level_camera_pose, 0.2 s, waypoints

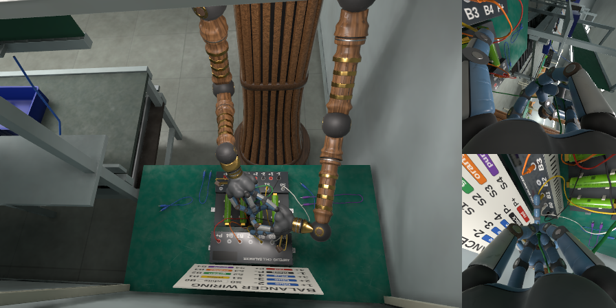R -34 1193 256, 30 74 -61, 88 3 47, 7, tips 0 -12 180, 13 0 183, 0 14 181, -15 3 183. L -35 1211 242, -93 21 30, -37 -53 -76, 4, tips 0 11 162, 116 0 177, 2 -12 161, -116 0 177. Base. Camera 1466, -9 92 39, 99 10 0
R492798314530574439588503547007t500500500i500500500m500500500r500500500 L491803310407521530463447424004t500500500i500500500m500500500r500500500 B500500500

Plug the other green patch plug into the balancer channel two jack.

R492799314530574440588503547000t500515491i474500484m500477486r527497483 L491803311407521530463447424000t500488490i501500499m496518486r499500499
